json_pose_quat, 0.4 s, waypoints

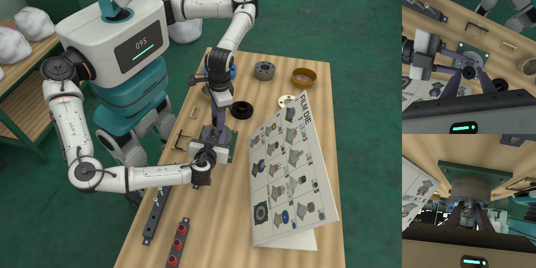R 429 30 81, -32 86 -39, -94 -35 0, 39. L 428 30 141, 0 0 -100, -77 63 0, 50. Base. Camera 733 -473 824, -37 49 -79, 82 58 -3
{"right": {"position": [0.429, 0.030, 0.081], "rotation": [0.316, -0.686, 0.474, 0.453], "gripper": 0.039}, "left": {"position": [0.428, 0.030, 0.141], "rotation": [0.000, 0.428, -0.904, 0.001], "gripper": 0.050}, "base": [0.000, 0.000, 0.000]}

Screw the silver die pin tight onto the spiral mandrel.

{"right": {"rotation": [0.316, -0.686, 0.473, 0.452], "gripper": 0.029}, "left": {"position": [0.428, 0.030, 0.142], "rotation": [0.000, 0.427, -0.904, 0.001], "gripper": 0.036}}
